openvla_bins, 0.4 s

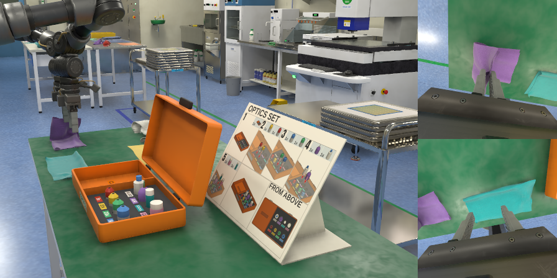R -470 -43 1610, 0 96 28, 40 25 -88, 60. L -573 -81 1859, 0 96 29, 41 26 -87, 10. Base. Camera 543, 0 -96 -28

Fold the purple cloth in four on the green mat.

128 128 128 128 128 128 138 138 153 107 148 125 136 11 128 128 128
